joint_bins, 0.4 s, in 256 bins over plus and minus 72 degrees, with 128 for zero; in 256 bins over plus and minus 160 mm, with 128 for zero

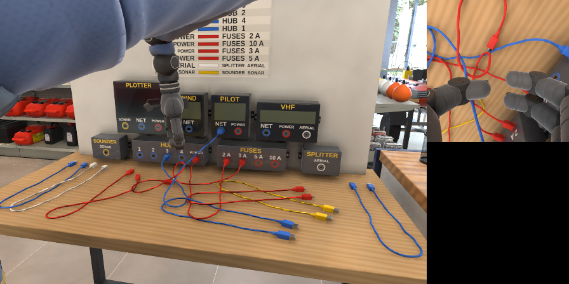R joints 111 30 -115 102 -78 11 131, 785 -173 120, 4 -9 -100, 89 46 -1, 17, tips 0 -21 158, 15 19 160, -15 19 160. Torso joints 651. Base. Camera -103 -538 413, 93 26 -28, 27 -96 0

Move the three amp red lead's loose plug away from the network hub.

126 123 123 131 134 128 170 28 128 128 128 128 128 128 128 128 128 128 128 128 128
